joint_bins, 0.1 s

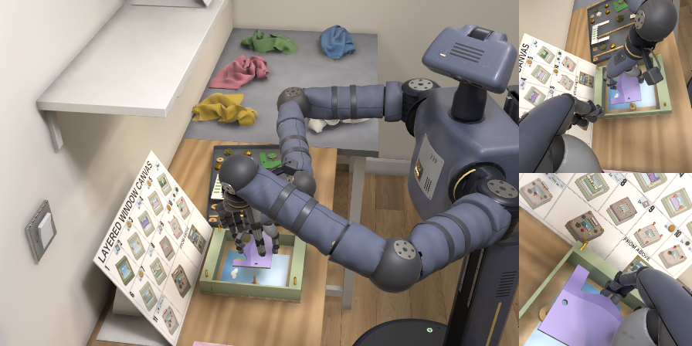R joints 86 18 -98 104 48 -90 104, 530 -14 93, 0 0 -100, 97 -26 0, 69, tips 15 4 124, 24 88 126, 6 87 125, -10 43 56, -22 42 51. L joints 100 36 -78 71 113 -96 -35, 561 187 311, -17 20 -97, -19 95 23, 96, tips 15 12 123, 21 -106 124, 4 -106 125, -13 -107 122, -28 -104 102. Torso joints 659. Base. Camera 653 1139 1165, -9 -81 -59, -99 13 -2

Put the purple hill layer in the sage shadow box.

125 127 126 126 125 130 129 144 128 127 128 128 128 128 128 128 128 128 128 128 128 128 128 128 128 128 128 128 128 128 255 128 128 128 128 128 128 128 128 128 128 128 128 128 128 128 128 128 128 128
